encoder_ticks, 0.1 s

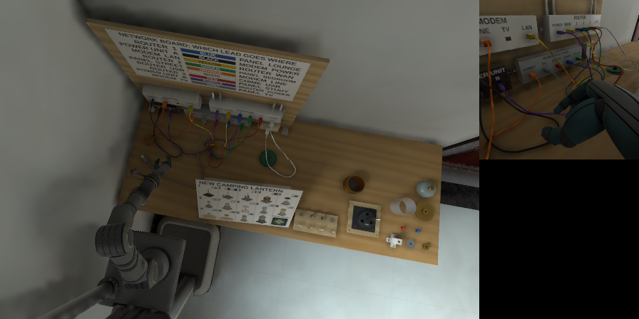R joints -11 23 7 136 48 -43 39, 502 70 123, 63 36 -69, 50 -87 0, 14, tips 13 21 104, 13 58 105, 6 36 62. Torso joints 572. Base. Camera 324 -296 1356, 19 2 -98, 18 -98 1
1919,2314,2132,3590,2593,1564,2491,14,13,21,104,13,58,105,6,36,62,572,0,0,2048

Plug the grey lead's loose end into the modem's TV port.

1943,2331,2157,3639,2379,1534,2602,14,13,21,104,13,58,105,6,36,62,572,0,0,2048
